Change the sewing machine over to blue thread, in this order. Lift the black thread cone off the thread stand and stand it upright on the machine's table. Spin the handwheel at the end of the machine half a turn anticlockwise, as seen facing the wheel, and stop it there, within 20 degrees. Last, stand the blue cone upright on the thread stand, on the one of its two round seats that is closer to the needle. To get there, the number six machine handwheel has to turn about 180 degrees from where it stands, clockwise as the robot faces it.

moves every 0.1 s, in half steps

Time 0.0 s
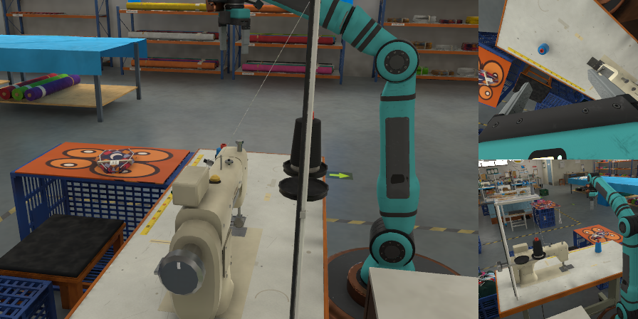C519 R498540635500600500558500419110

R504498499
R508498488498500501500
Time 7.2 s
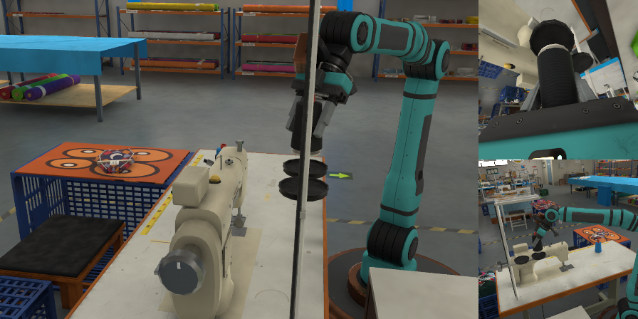C519 R534563482463582457576500435056

R499494578500508500500
R499496602500512500500
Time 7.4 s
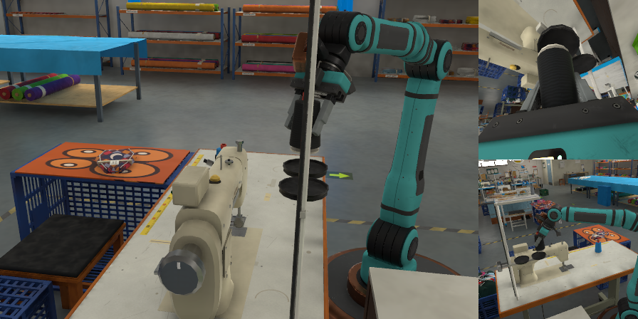C519 R534563486462582457575500434056

R496502623500516500500
R495512634500520500500
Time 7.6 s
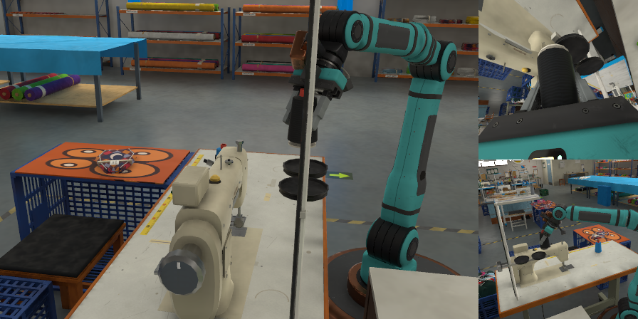C519 R534563497460582458572500431056

R495522640500522500500
R495532637503524500500
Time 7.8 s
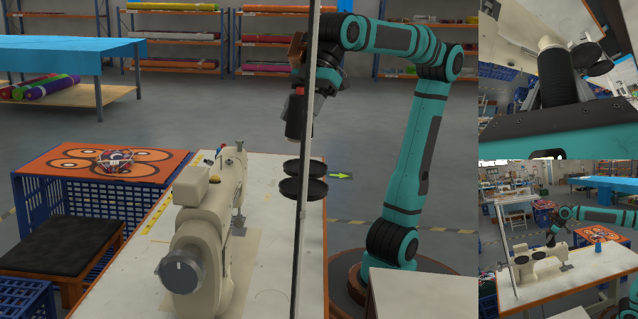C519 R533564509458582460568499426056

R495544634503524500500
R495554632503526500500
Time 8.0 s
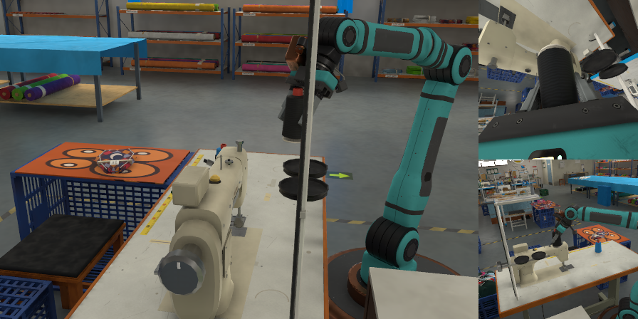C519 R532568521455582464563499422056

R495564629501528502500
R497572625501528502500
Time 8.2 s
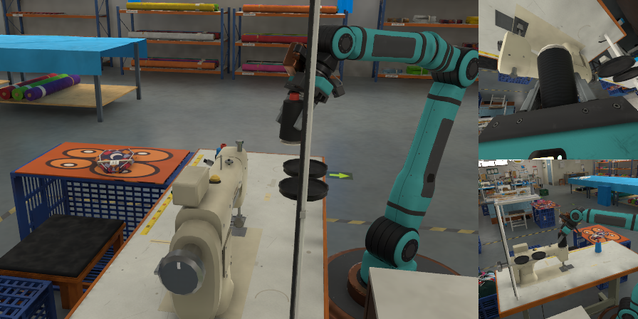C519 R532573532453582467556499417056

R496576620503530500500
R496578620503530500500
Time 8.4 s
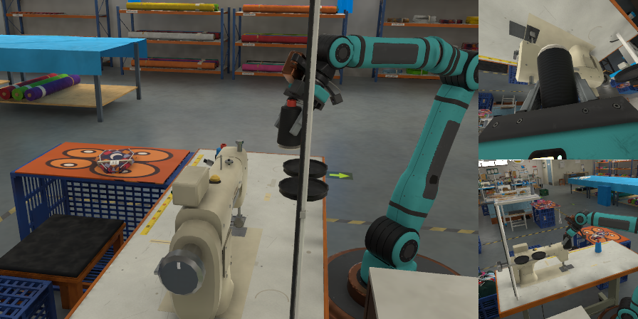C519 R531580542450582471549500413056

R496578620502530499500
R496578620501528502500
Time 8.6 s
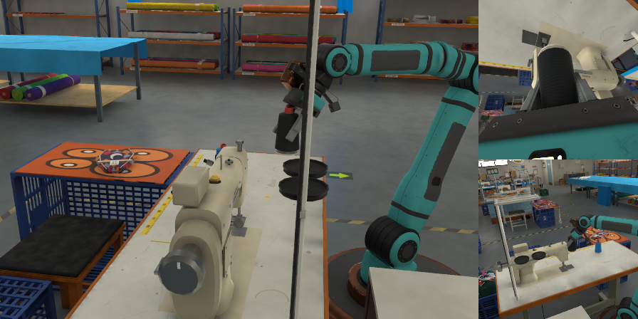C519 R531587552448582476542499409056

R496578620503528500500
R496578620503528500500
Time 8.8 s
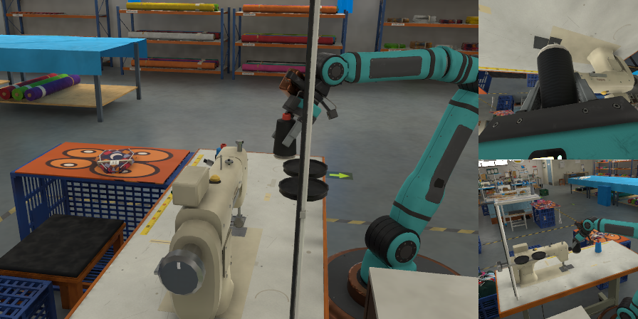C519 R530593562446582480535500406056

R496580620502530499500
R496580620502530499500
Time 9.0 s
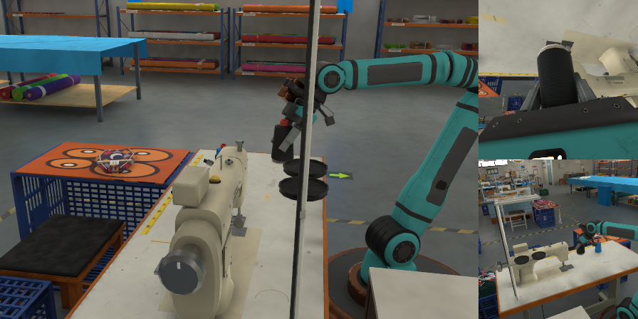C519 R530600572445582484527499404056

R497580622503530500500
R497580622503530500500
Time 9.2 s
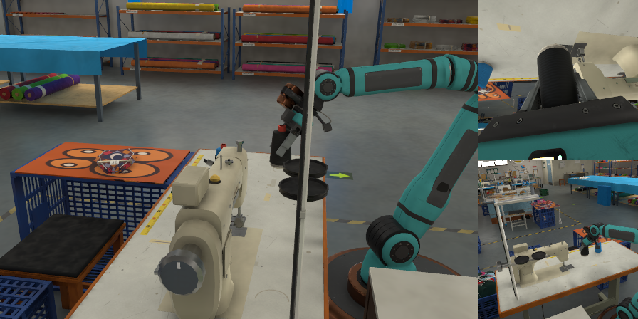C519 R530607582444582489518499402056

R497578622503530500500
R496580620503528500500
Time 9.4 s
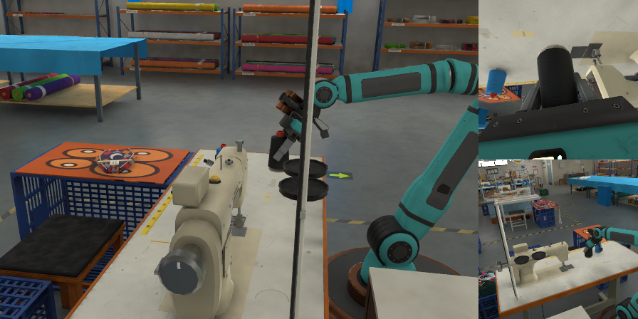C519 R529612590443582493512499401056

R497586612503526500500
R497594600502524499500
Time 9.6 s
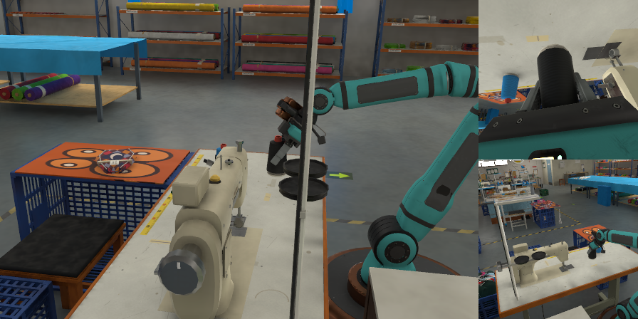C519 R529621602442582498502500400056

R499598569502518499500
R500596540
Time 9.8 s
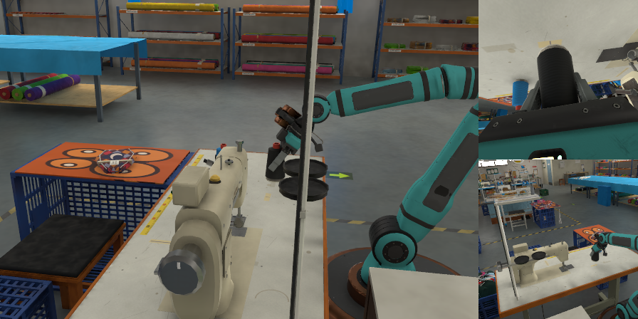C519 R529630609443582502496500400056

R500580516
R501562507
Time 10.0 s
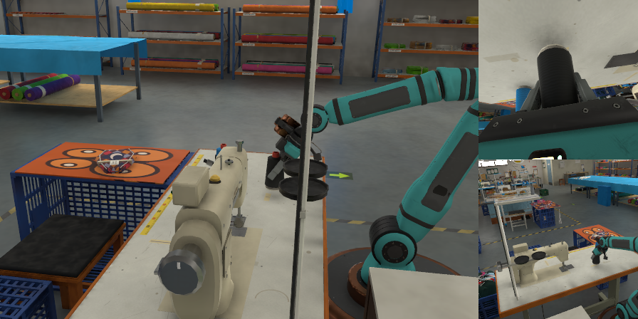C519 R529637611443582503495500400056

R501542502
R501530502
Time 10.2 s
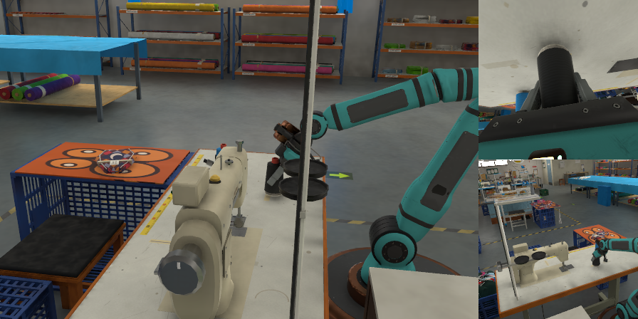C519 R528641611443582503495500400056

hold
R501508502
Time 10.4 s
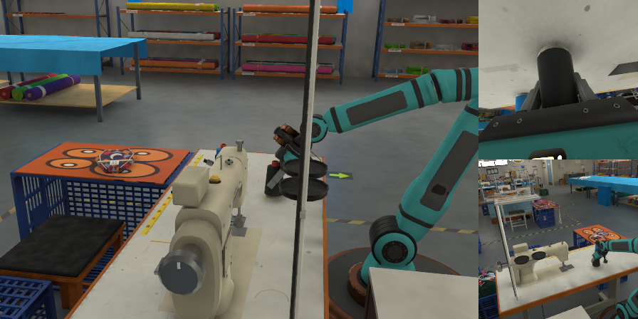C519 R529644611443582503495500400056

hold
hold
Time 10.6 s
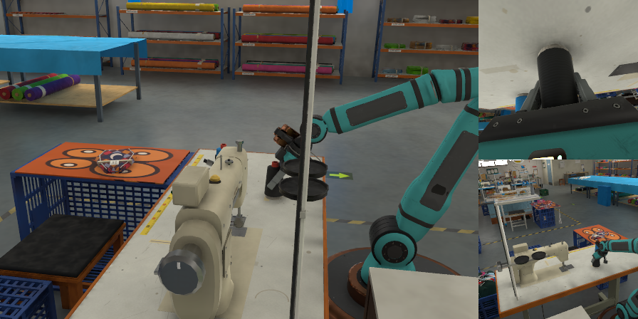C519 R529644611443582503495500400056

hold
hold
R500498500500500500534
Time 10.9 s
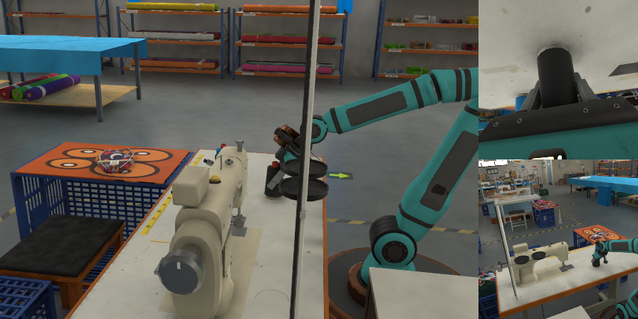C519 R529644611443582503495500400056

hold
hold
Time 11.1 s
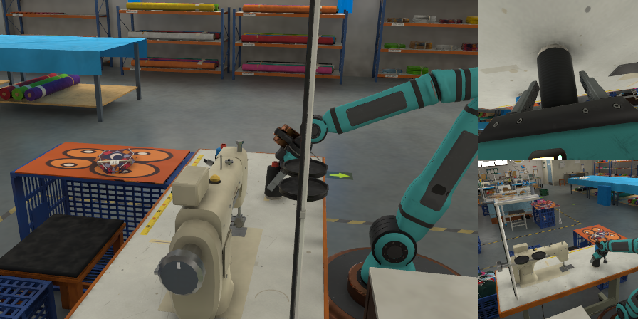C519 R529644611443582504495500400090

hold
R501496502
R507480502
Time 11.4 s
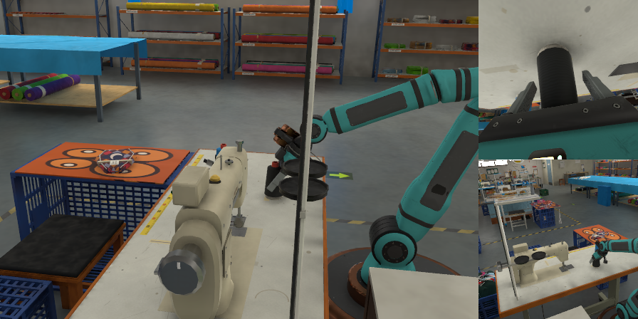C519 R529644611443582503495500400090

R511458501
R521428500
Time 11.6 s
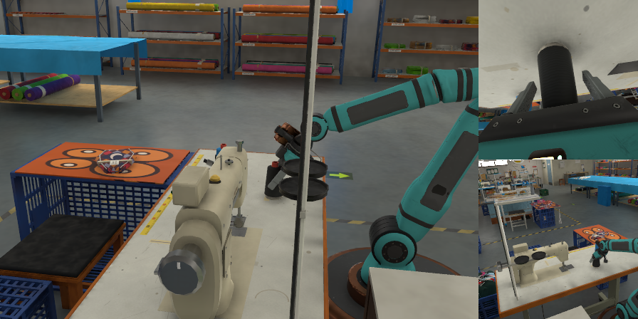C519 R529642611443582503495500400090

R527404498
R529384493
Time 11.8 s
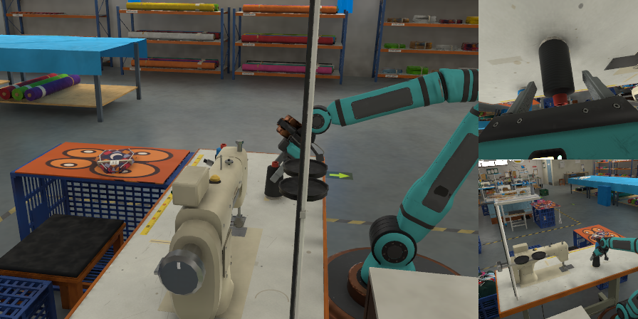C519 R531634611443582503495500400090

R528374486
R516374467499502496500
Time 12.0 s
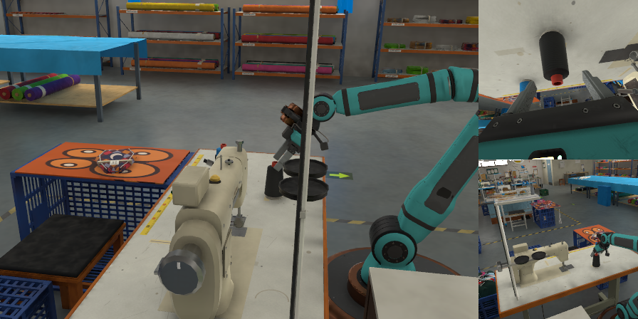C519 R534624610443582504494500400090

R505380448499502493500
R488392425498500489500
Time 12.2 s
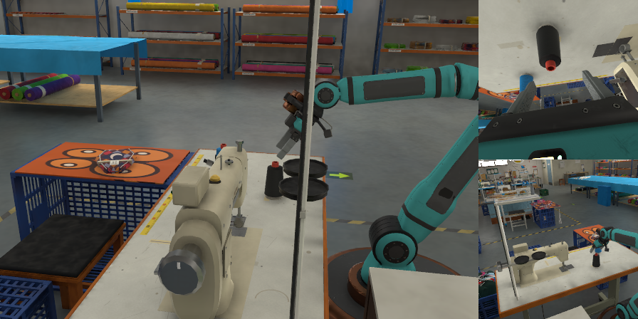C519 R535613606444583504494500400090

R475404410499500487500
R466414400498500486500
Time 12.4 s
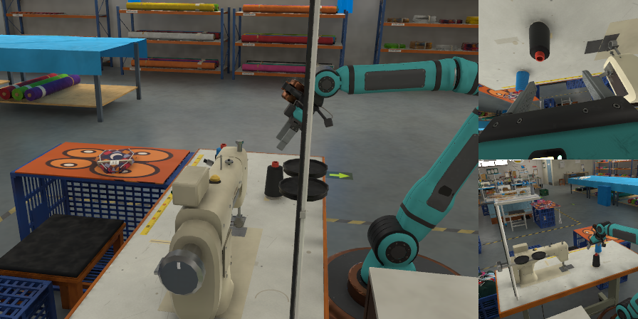C519 R533604599447585504494501400090

R462420395498500486500
R462424393497500487500
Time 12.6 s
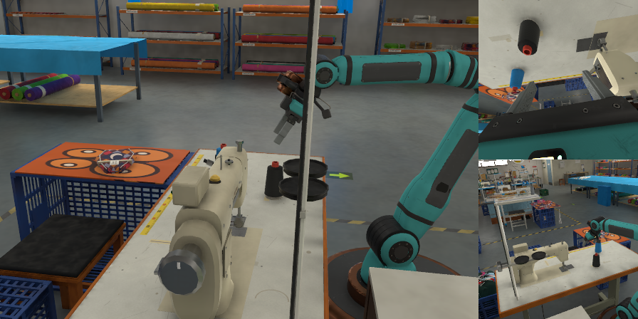C519 R530597590451587504493501400090

R461428388495500486500
R460434384495500486500
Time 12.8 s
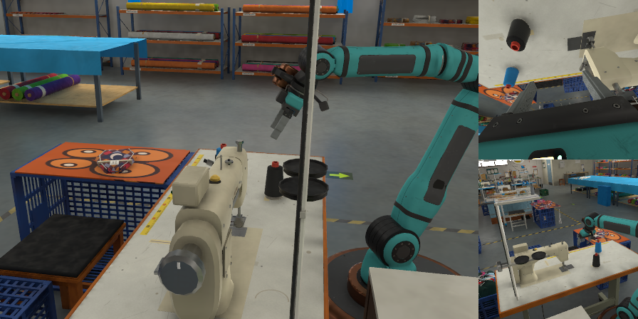C519 R527591581454589504493501400090

R459440380493500485460
R460450375493500485460
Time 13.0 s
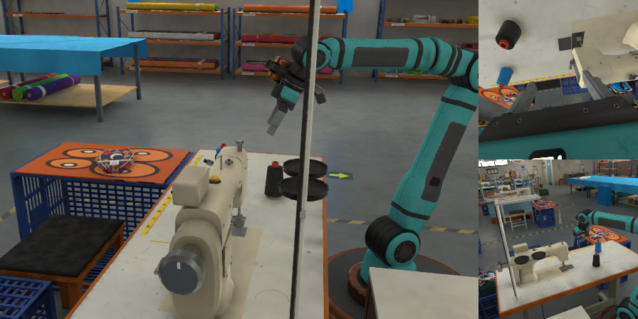C519 R524585571458591503493500400084

R461458373490500485460
R459468368488500486460
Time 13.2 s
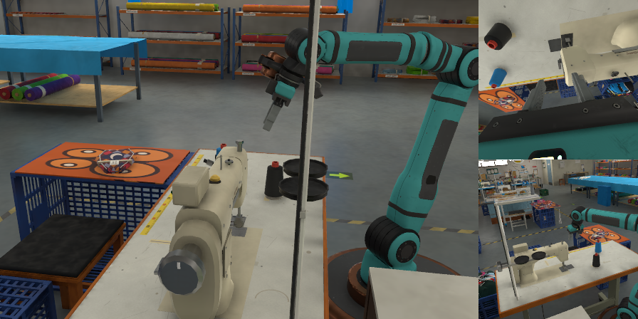C519 R520581561462593501492498400044

R460478365485500486460
R461488364485500486477
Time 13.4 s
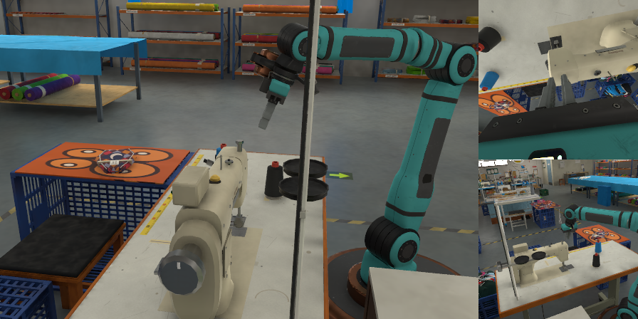C519 R517579549466594498492495400002

R463494363484500488500
R463502363484502488500
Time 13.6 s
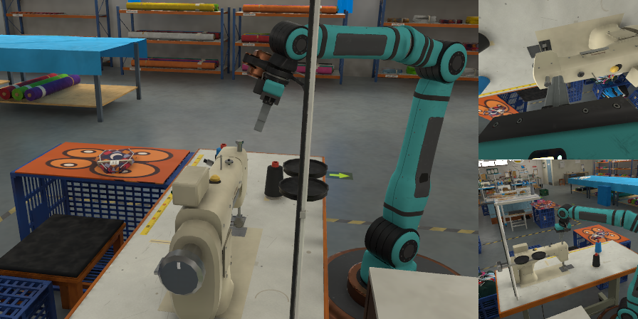C519 R514578538469595494491491401000

R463506360484502488500
R463510360482500489500
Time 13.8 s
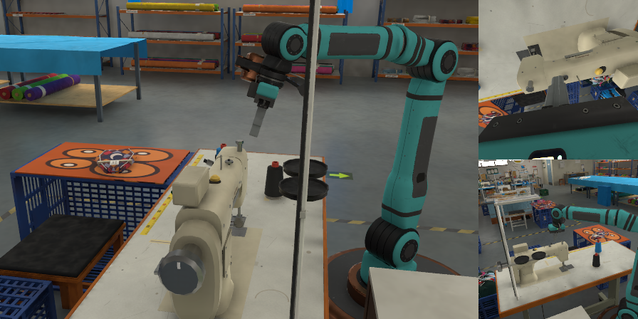C519 R510578526473596490490487401000

R463510360481500487500
R463510363481500487500
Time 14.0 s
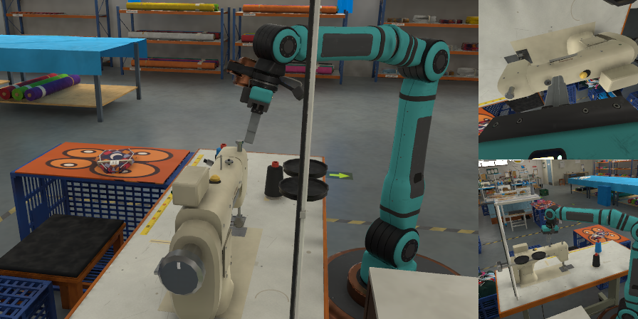C519 R507579514476596486489483402000

R464510361481500487500
R463510360482500489500
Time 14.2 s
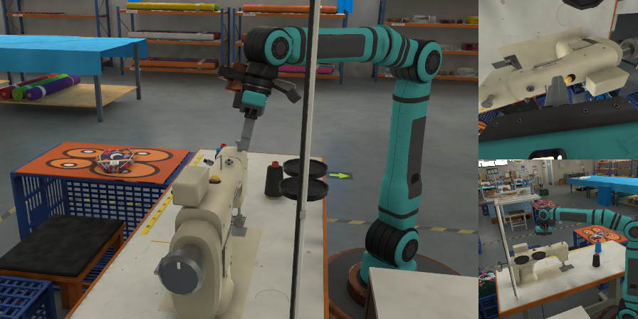C519 R504580503480596481488479403000

R463510360482500489500
R463510363485502489500
